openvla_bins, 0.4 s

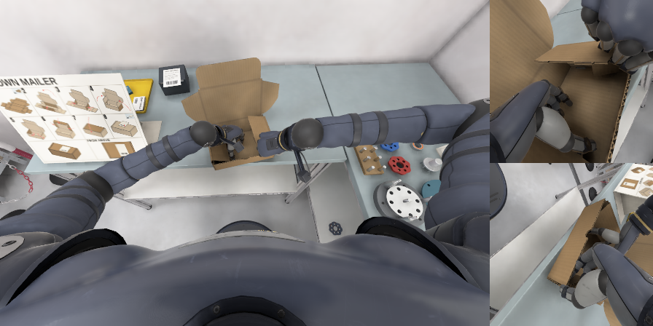R 98 -45 613, 25 -4 97, -96 14 25, 5, tips 18 30 123, 17 56 121, 6 44 67, -9 41 58, -22 40 54. L -30 -62 676, 11 49 86, -49 79 -38, 50, tips 27 4 124, 14 -80 126, 6 -43 74, -10 -40 66, -21 -39 59. Base. Head -2 64. Camera 1448, 0 -44 -90

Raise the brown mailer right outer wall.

128 128 128 128 128 128 0 128 134 125 129 123 126 128 128 127 128 128 127 129 128 127 129 128 128 128 128 128 110 122 118 129 128 127 128 128 128 128 128 128 128 128 128 128 128 128 128 128 128
